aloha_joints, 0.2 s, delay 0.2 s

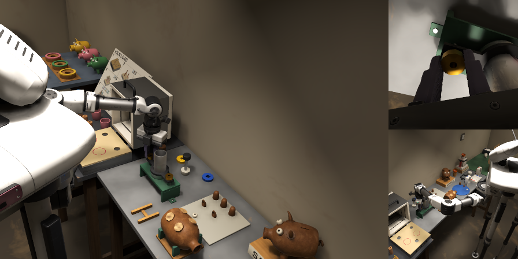R joints -56 100 97 99 -99 -82 -50, 759 64 106, 0 0 -100, 14 -99 0, 27. Torso joints 638. Base. Camera -212 -686 1012, 73 42 -53, 54 -83 8
[-0.971, 1.750, 1.698, 1.720, -1.731, -1.424, -0.869, 0.25, 0.638, 0.000, 0.000, 0.000]

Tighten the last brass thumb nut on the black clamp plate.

[-0.974, 1.711, 1.665, 1.721, -1.697, -1.466, 0.011, 0.00, 0.639, 0.000, 0.000, 0.000]
